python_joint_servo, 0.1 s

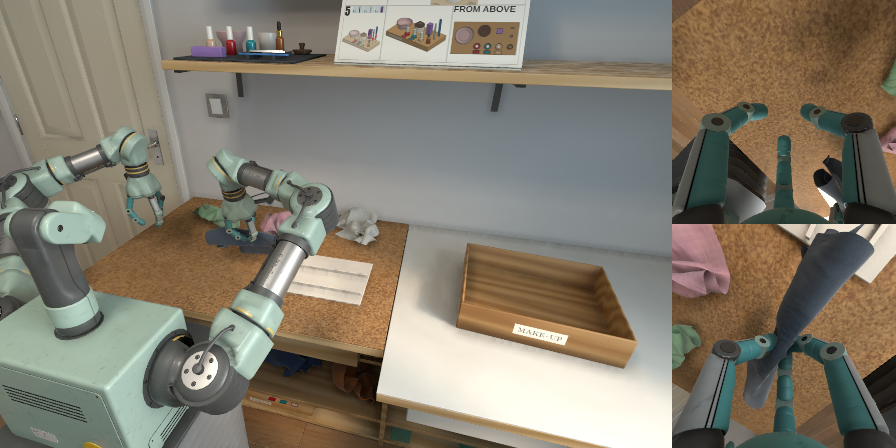R joints 118 17 -93 91 -113 110 40, 524 -34 126, 25 0 -97, -97 2 -25, 7, tips 0 -16 145, 8 5 144, -7 5 144. L joints 119 43 -95 87 -119 130 1, 517 276 140, 6 0 -100, 100 5 6, 44, tips 0 30 146, 26 -15 147, -26 -15 147. Torso joints 130. Base. Camera -306 -514 666, 85 22 -47, 26 -97 1
right.servo_j([2.061, 0.292, -1.630, 1.582, -1.972, 1.918, 0.690])
right.gripper.move(0.007)
right.move_thumb(0.000, -0.016, 0.145)
right.move_index(0.008, 0.005, 0.144)
right.move_middle(-0.007, 0.005, 0.144)
left.servo_j([2.084, 0.751, -1.663, 1.513, -2.070, 2.263, 0.020])
left.gripper.move(0.044)
left.move_thumb(0.000, 0.030, 0.146)
left.move_index(0.026, -0.015, 0.147)
left.move_middle(-0.026, -0.015, 0.147)
torso.move(0.130)
base.move(0.000, 0.000, 0.000)

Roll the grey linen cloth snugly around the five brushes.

right.servo_j([2.089, 0.332, -1.632, 1.612, -1.971, 1.928, 0.675])
right.gripper.move(0.000)
right.move_thumb(0.000, -0.007, 0.141)
right.move_index(-0.001, 0.000, 0.138)
right.move_middle(0.002, -0.002, 0.138)
left.servo_j([2.105, 0.779, -1.677, 1.522, -2.073, 2.269, -0.013])
left.move_thumb(0.000, 0.031, 0.147)
